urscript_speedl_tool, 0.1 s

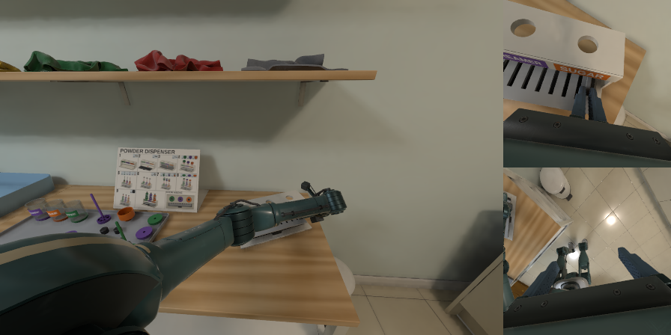R 422 56 75, 0 100 0, 83 0 -56, 110. L 203 479 531, -20 77 61, 95 -1 31, 7. Base. Head 34 27. Camera 553, 0 45 89, 100 0 0

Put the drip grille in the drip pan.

speedl(in_tool([0.000, 0.000, 0.000, 0.00, 0.00, 0.00]), a=5) # right
rq_move(0) # right
speedl(in_tool([0.028, 0.014, 0.061, 0.23, -0.08, 0.19]), a=5) # left
rq_move(255) # left
set_base([0.000, 0.000, 0.00])
set_head([0.00, 0.00])
